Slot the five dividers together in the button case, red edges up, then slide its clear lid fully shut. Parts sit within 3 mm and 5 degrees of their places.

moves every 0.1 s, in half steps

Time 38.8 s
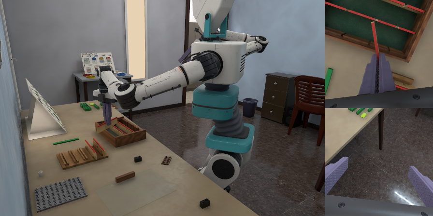C518 R535552654436573525546511588128e651521632 L432619530500600500590500456003e469564467

L539500555500538500500e500508538
L539500555500538500500
L537500554500538500500
L535502553500536500500
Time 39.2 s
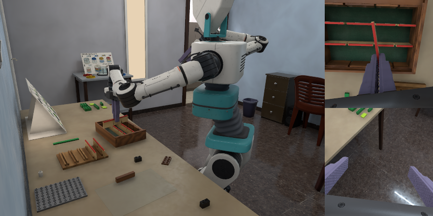C518 R535552654436573524546511588128e651520631 L441619544500600500571500430003e469564475

L527518540501526498500
L517534525501516498500
L508528510
hold
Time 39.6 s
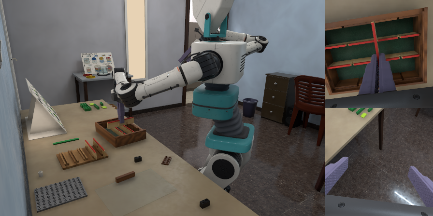C518 R535552654436573524546511588128e651520631 L445624550500600500561500421003e470566480

hold
hold
L501512498
L501524498
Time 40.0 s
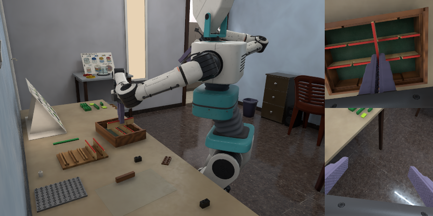C518 R535552654436573524546511588128e651520631 L445625550500600500561500421003e470566479

L501522498
L500512500
L498506503
L497504505
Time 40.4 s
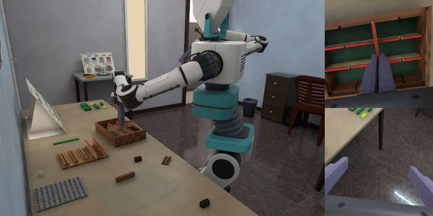C518 R535552654436573525546511588128e651520631 L445628550500600500561500421003e470568479

L496504507
L496502507
L496500502
L497498501
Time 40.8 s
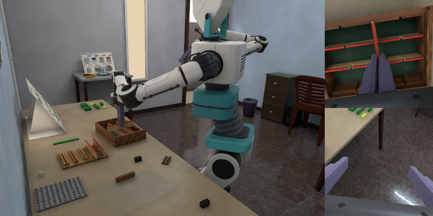C518 R535552654436573525546511588128e651520631 L445628550501600500561499421003e470567480

L499500497
L501500494
L504500493
L504500493
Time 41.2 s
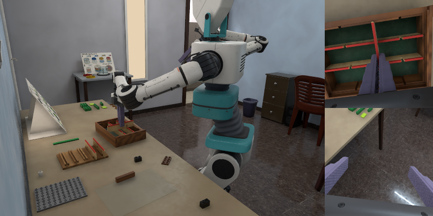C518 R535552654436573524546511588128e651520631 L445628550500600501561501421003e470568479

L502506497
L499510502
L499510502
hold
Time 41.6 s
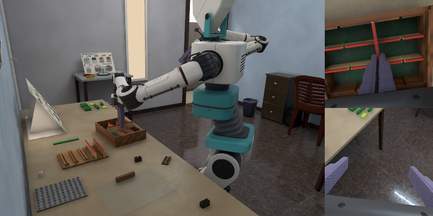C518 R535552654436573524546511588128e651520631 L445630550500600500561500421003e471568479

hold
hold
L500514500
L500528500
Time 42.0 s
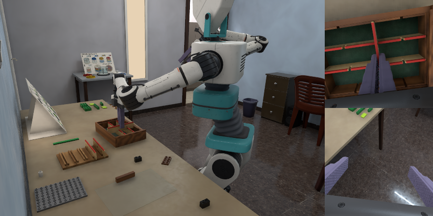C518 R535552654436573524546511588128e651520631 L445632550500600500561500421003e471569479

L500534500
L500530500500500500519
L500518500
hold
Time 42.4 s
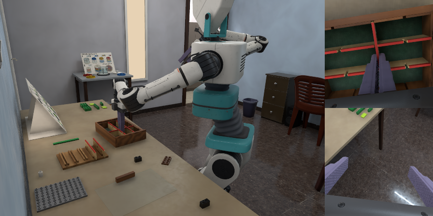C518 R535552654436573524546511588128e651520631 L445637550500600500561500421013e472571480

hold
hold
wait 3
L500468500
L500434500
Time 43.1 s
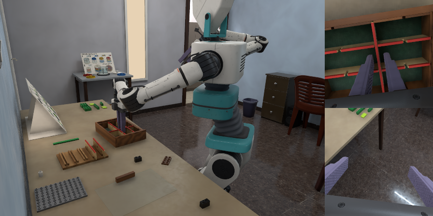C518 R535552654436573524546511588128e651521631 L445635550500600500561500421022e471570479

L500422500e489476503
L500434500500494500500
L500462500500456500500
L500488500498414499500
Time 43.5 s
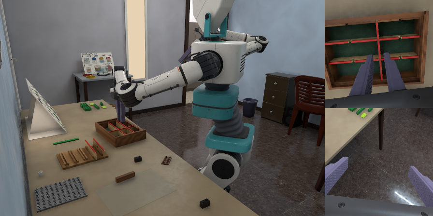C518 R535552654436573524546511588128e651520631 L445621550500600501571501430022e470566479

L500500500498394499500
L498500496500398500500e501506498
L486502473500428500500
L471500444500458500500
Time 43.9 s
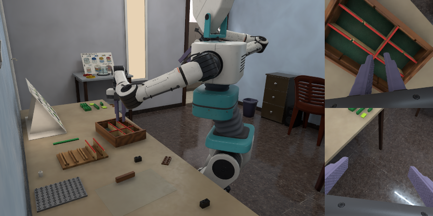C518 R535552654436573525546511588128e651521632 L444621548500600500600500492022e470567479

L460500421500468500500
L451500408500466500500
L449500404500464500500
L450500403500462500500
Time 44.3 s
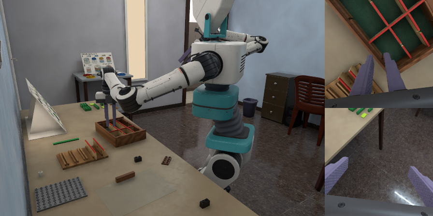C518 R535552654436573524546511588128e651521632 L434621529500600500598500518022e470567464

L448500402500462500500
L448500402498464499500
L448500402498464499500
L451504408500466500500
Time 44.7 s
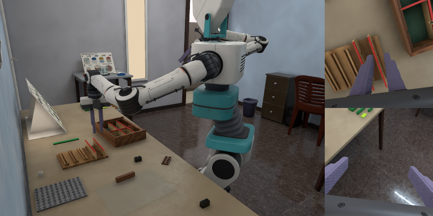C518 R535552654436573524546511588128e651521632 L423621507501600500589499545022e472564452

L464520433499474502500
L480534460499486502500
L490524482499494502500
L496508495
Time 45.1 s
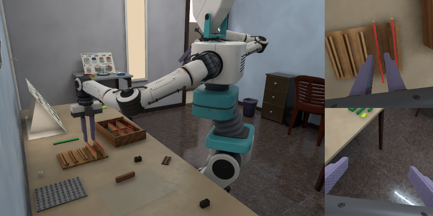C518 R535552654436573524546511588128e651521632 L417625497500600500583500556022e474564448

hold
L502500501
L502500501
L500504500
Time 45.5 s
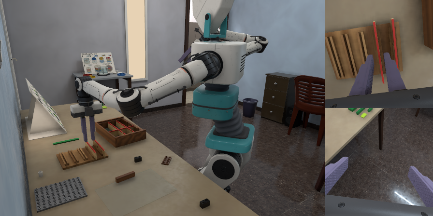C518 R535552654436573525546511588128e651521632 L417626497500600500583500556022e474564448

L500524500
L502544501
L502550501
L500546500
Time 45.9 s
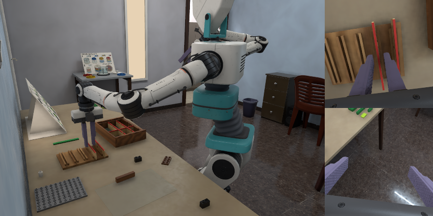C518 R535552654436573524546511588128e651521632 L417633497500600500583500556022e475567449

L500528500
hold
hold
L500500500500500500478
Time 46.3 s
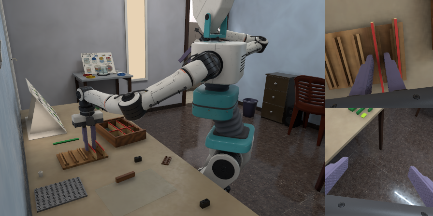C518 R535552654436573524546511588128e651521632 L417637497500600500583500556022e475568449

hold
hold
hold
hold
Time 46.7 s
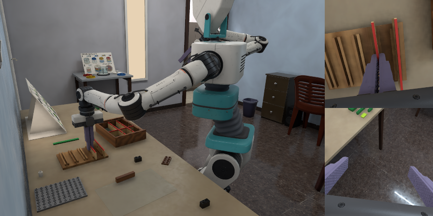C518 R535552654436573524546511588128e651521632 L417637497500600500583500556003e475568449

hold
L500482500
L500462500
L500442500
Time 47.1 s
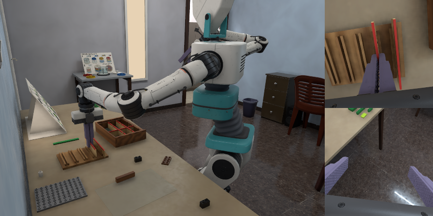C518 R535552654436573524546511588128e651521632 L418632497500600500583500556003e475567448

L500432500
L500436500
L500450500501506498500
L501474498498544499500
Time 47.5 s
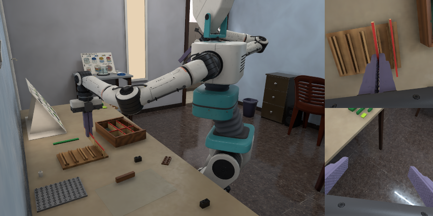C518 R535552654436573524546511588128e651521632 L417620497500600500584500555003e474562447

L501492498498586499500
L500500500500606500500
L502500504500602500500
L517500522500572500500
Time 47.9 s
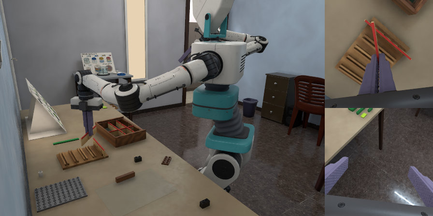C518 R535552654436573525546511588128e651521632 L418619498500600500598500481003e473560447

L535500543501542498500
L553500562501532498500
L563500572500534500500e498518522
L567500577500536500500
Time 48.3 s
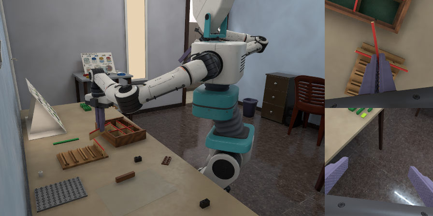C518 R535552654436573525546511588128e651521632 L430619512499600500590501455003e472562449

L566500579501536498500
L566500579501538498500
L566500579501538498500
L567500577500536500500
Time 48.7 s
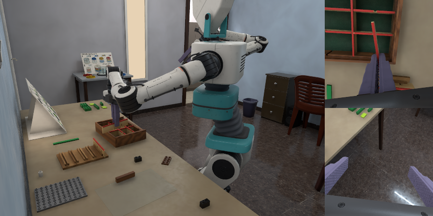C518 R535552654436573525546511588128e651521632 L445619529500600500573500432003e471564458

L563504572500534500500
L546520555501526498500
L525532532501514498500
L510524514500506500500
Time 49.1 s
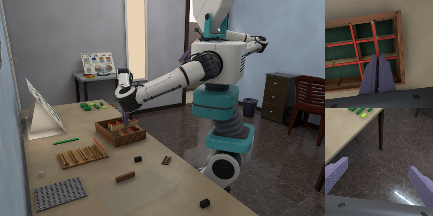C518 R535552654436573524546511588128e651521632 L453623539500600500561500421003e470567467

L503510502500502500500
hold
hold
hold
hold
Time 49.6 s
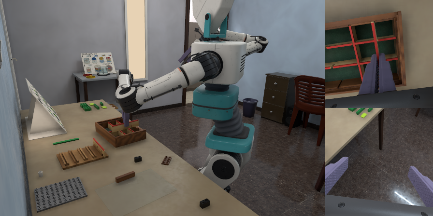C518 R535552654436573524546511588128e651521632 L453624539500600500561500421003e471567467

L501514498502500501500
L501526498
L501524498
L500514500
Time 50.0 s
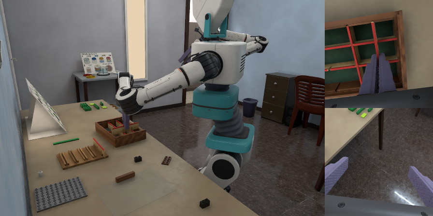C518 R535552654436573524546511588128e651521632 L453628539500600501561501421003e471569466

L499506502
L497504505
L494504506
L494504506
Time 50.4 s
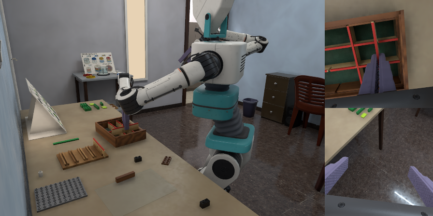C518 R535552654436573524546511588128e651521632 L453629539500600500561500421003e471569467

L497500505
L501500503
L504500500
L506500499
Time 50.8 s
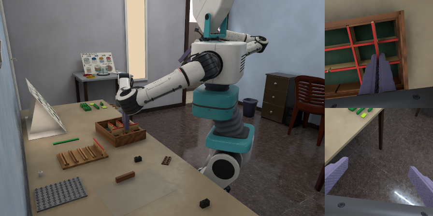C518 R535552654436573525546511588128e651521632 L453629540500600501561501421003e471569466

L506500494
L504502493
L502506497
L498512499
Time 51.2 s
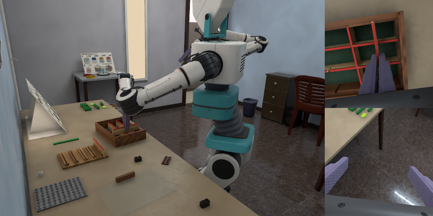C518 R535552654436573524546511588128e651521632 L454629539499600502561502421003e472569465

L497510501
hold
hold
hold
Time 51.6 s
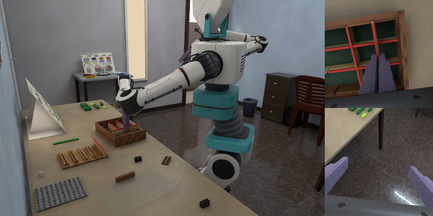C518 R535552654436573524546511588128e651521632 L453630539500600501561501421003e472570466

L500514500
L500528500
L500534500
L500530500500500500519
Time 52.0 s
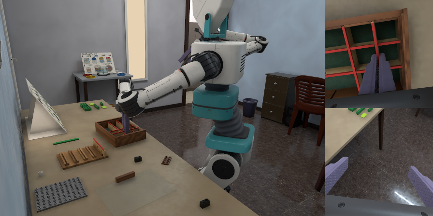C518 R535552654436573524546511588128e651521632 L453636539500600501561501421003e472571466

L500520500
L500506500
hold
hold
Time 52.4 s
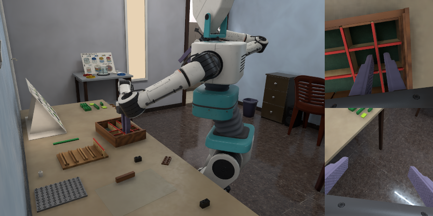C518 R535552654436573524546511588128e651521632 L453637539500600501561501421022e473572466

hold
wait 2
L500466500e497494501
L500434500
L499424502
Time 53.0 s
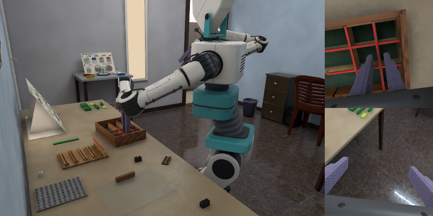C518 R535552654436573524546511588128e651521632 L453630539500600501561501421022e472570466

L500434500500492500500
L500460500500454500500
L500488500500414500500e500500504
L500500500501396498500e499498502
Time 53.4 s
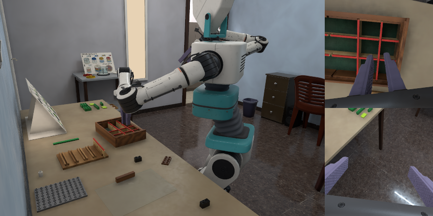C518 R535552654436573524546511588128e651521632 L453621539499600501584501445022e471568467

L500500500501392498500
L500500500501392498500e499498502
L498500496501398498500
L482500477508432503500
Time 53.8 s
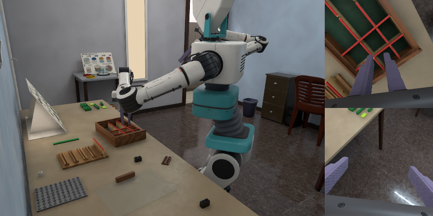C518 R535552654436573524546511588128e651521632 L453621539500600501598500522022e471568466

L466500453515468507500
L452498430522482509500
L443496417528484513500
L438496414528482515500
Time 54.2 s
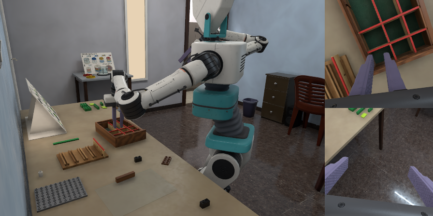C518 R535552654436573524546511588128e651521631 L443621525491598516591501541022e477567446

L438496414527482514500
L438496414528482513500
L441498416528482513500
L455514436520486510500
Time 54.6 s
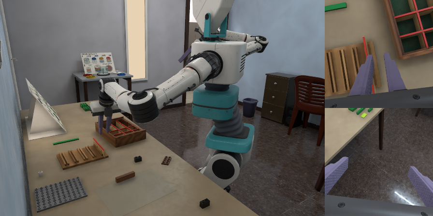C518 R535552654436573524546511588128e651521631 L430620506478592534585500553022e489560423

L472530461510492506500
L486524484
hold
hold
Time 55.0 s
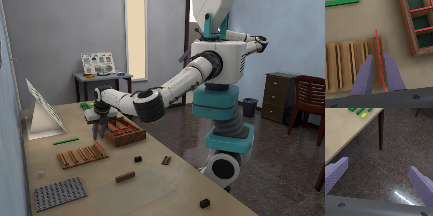C518 R535552654436573524546511588128e651521631 L426624501474589537583500556022e493559420

L502500501500500500500
hold
L500504500
L500524500502500501500
L502546501
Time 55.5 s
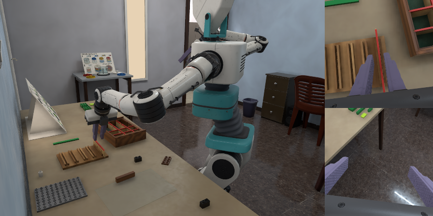C518 R535552654436573524546511588128e651521631 L426626501474589538583500556022e493560420

L503554499
L501546498
L501528498
hold
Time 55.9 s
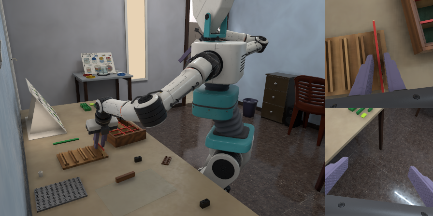C518 R535552654436573524546511588128e651521632 L427636501474589538583500556022e493563421

hold
L500500500500500500478
hold
hold
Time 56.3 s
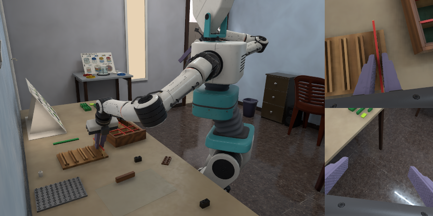C518 R535552654436573524546511588128e651521632 L427636501474589538583500556004e493563421

hold
hold
hold
L500480500
L500456500
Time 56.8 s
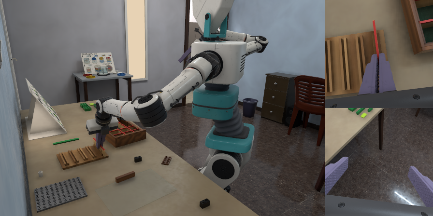C518 R535552654436573524546511588128e651521632 L427634501474589538583500556003e493562420

L499432502
L498420499
L500426500
L500442500502494497500
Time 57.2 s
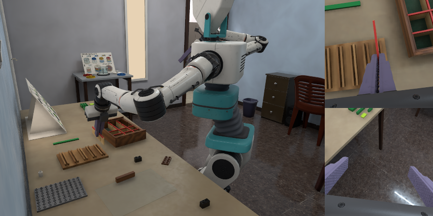C518 R535552654436573525546511588128e651521631 L427619501474589538583500556003e493557419

L499468502513460482500
L499490502523424467500
L500502500527408460500
L501502503526410462500
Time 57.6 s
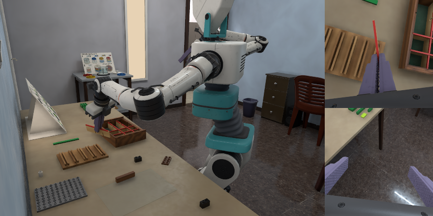C518 R535552654436573524546511588128e651521631 L426615501474589538545476586003e493557419

L502502523512434477500
L505502545497462493500
L506504565490472501500
L506506577486470503500
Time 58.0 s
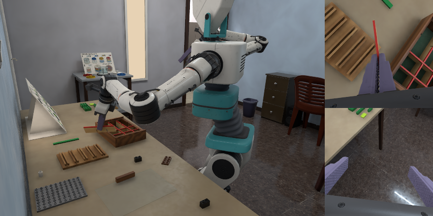C518 R535552654436573525546511588128e651521631 L427615510470590530509471595003e488563427

L507504582485466502500
L509502584486466503500
L507502582486466503500
L510504582486466503500
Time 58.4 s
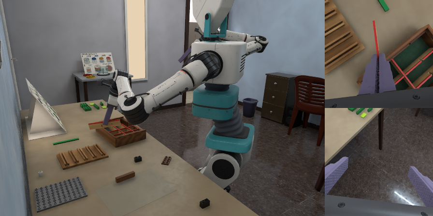C518 R535552654436573525546511588128e651521632 L429616528463592511484482597003e477572451

L512504583486466503500e464492626
L512504583486468503500e464464621
L510502582486468503500e472450624
L513502581487468501500e484444627
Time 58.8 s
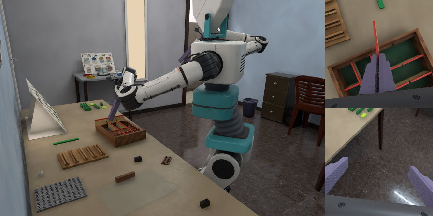C518 R535552654437573525546511588128e651521632 L431617544461592494463491593003e470567479

L513502581487468501500e500444632
L512506576487468501500e518452629
L510520556492478502500e524472598
L505534534496488502500e523496557
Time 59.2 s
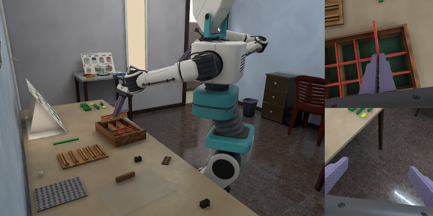C518 R535552654437573525547511588128e651521632 L434618561463589474442500582003e473557506

L501528513
hold
hold
L500500500
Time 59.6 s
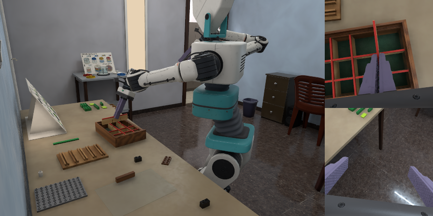C518 R535552654436573525546511588128e651521632 L434622564463589472440500580003e474557509

L500502500
L502514501499498497500
L503526499
L501524498500498500500
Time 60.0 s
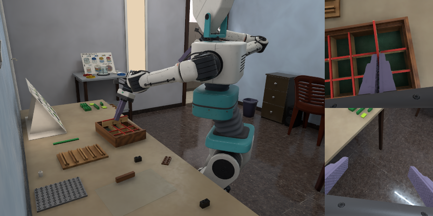C518 R535552654436573524546511588128e651521632 L434625564465589472439501579003e475559510

L500516500
L499506502
L495506504
L494506506
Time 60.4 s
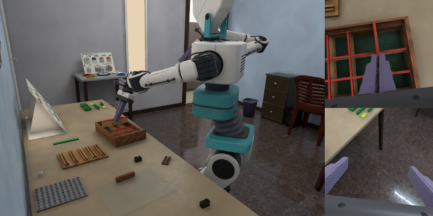C518 R535552654436573525546511588128e651521632 L434627564464589471438501579003e476559511

L496504507
L497504505
L501504503
L504504500
